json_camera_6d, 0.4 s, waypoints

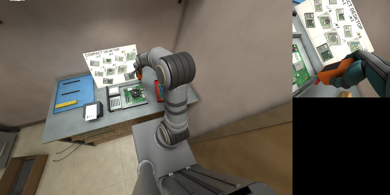R -58 -198 748, 16 43 89, -54 -72 44, 36, tips 15 14 105, 17 63 106, 3 62 105. Base. Camera 744, 0 -50 -86
{"arm": {"position": [-0.058, -0.198, 0.748], "rotation": [-0.829, 0.548, -0.114, -0.537, -0.720, 0.440], "gripper": 0.036, "thumb": [0.015, 0.014, 0.105], "index": [0.017, 0.063, 0.106], "middle": [0.003, 0.062, 0.105]}, "base": [0.000, 0.000, 0.000]}

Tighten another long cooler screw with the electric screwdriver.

{"arm": {"position": [-0.071, -0.209, 0.706], "rotation": [-0.881, 0.468, -0.067, -0.442, -0.766, 0.467], "gripper": 0.021, "thumb": [0.014, 0.036, 0.100], "index": [0.017, 0.047, 0.102], "middle": [0.003, 0.054, 0.102]}, "base": [0.000, 0.000, 0.000]}
